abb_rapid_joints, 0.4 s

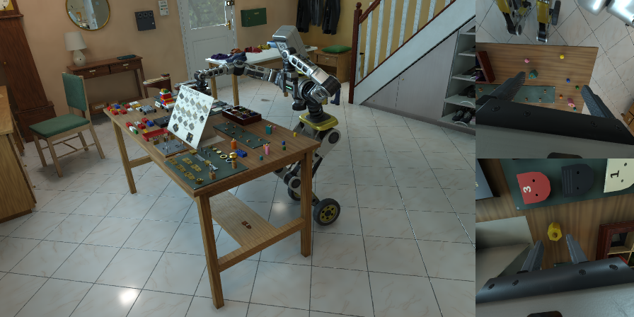R joints 112 25 -124 45 -59 88 88, 594 -279 896, 0 0 -100, -96 -28 0, 45. L joints 139 63 -85 122 -41 115 -108, 240 240 1052, 0 0 -100, 0 100 0, 110. Torso joints 253. Base. Camera 1158 1874 1609, -30 -84 -45, -92 37 -8
T_ROB_R: MoveAbsJ [112.4,24.7,-123.8,45.2,-58.9,88.4,87.8], vmax, fine, tool0;
T_ROB_R: g_MoveTo 44.9;
T_ROB_L: MoveAbsJ [139.3,62.9,-85.4,122.3,-41.3,115.3,-107.9], vmax, fine, tool0;
T_ROB_L: g_MoveTo 110.0;
Set_torso [253.2];
Set_base [0.0,0.0,0.0];

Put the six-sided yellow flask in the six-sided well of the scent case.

T_ROB_R: MoveAbsJ [110.8,25.7,-123.6,47.3,-59.9,85.9,84.4], vmax, fine, tool0;
